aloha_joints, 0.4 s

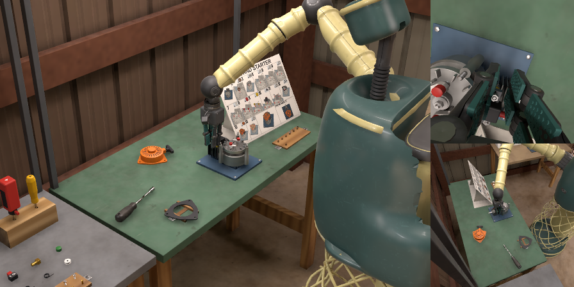R joints 118 28 42 103 -68 -55 -32, 739 -140 108, -2 -1 -100, 100 -3 -2, 19. Torso joints 707. Base. Camera -509 1472 1279, 53 -69 -50, -79 -61 0
[2.059, 0.495, 0.726, 1.789, -1.190, -0.957, -0.558, 0.17, 0.707, 0.000, 0.000, 0.000]

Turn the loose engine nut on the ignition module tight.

[2.072, 0.498, 0.719, 1.814, -1.203, -0.943, -0.542, 0.13, 0.706, 0.000, 0.000, 0.000]
